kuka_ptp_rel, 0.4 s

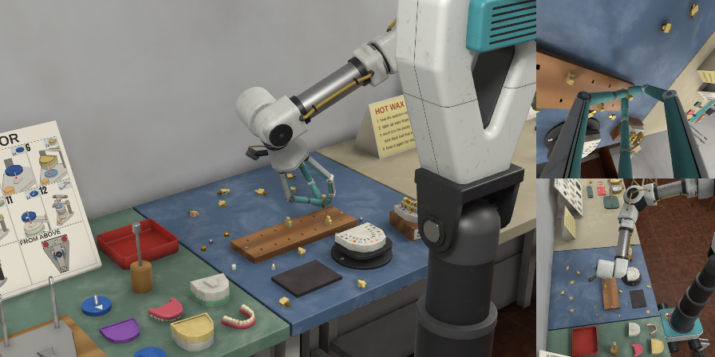R joints 71 18 -110 85 62 -96 165, 555 -173 46, 2 -55 -83, 2 -83 55, 5, tips 0 -2 198, 11 5 199, -12 5 199. Torso joints 515. Base. Camera -753 878 869, 74 -52 -42, -58 -82 -1

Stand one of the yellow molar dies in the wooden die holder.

PTP_REL {A1 0.08, A2 0.17, A3 -0.07, A4 0.26, A5 0.03, A6 0.03, A7 0.10}
GRIP(0.0)
